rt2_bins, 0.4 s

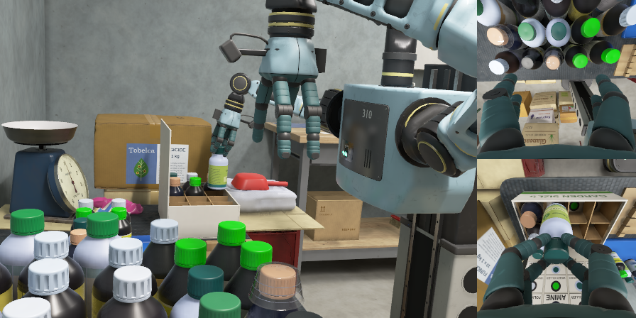R 297 -614 971, 27 1 -96, -4 100 0, 13, tips 19 -15 130, 19 14 130, -19 12 130, -19 -12 130. L 372 287 1137, 0 0 -100, 0 -100 0, 112, tips 19 66 131, 19 -66 131, -19 -66 131, -19 66 131. Base. Camera 570 913 1226, -21 -96 -18, -98 21 6

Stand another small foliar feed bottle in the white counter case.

0 129 129 106 128 128 128 255 128 128 128 128 127 127 128 128 128 128 128 127 128 128 128 128 128 128 0 128 128 128 128 128 128 128 128 128 128 128 128 128 128 128
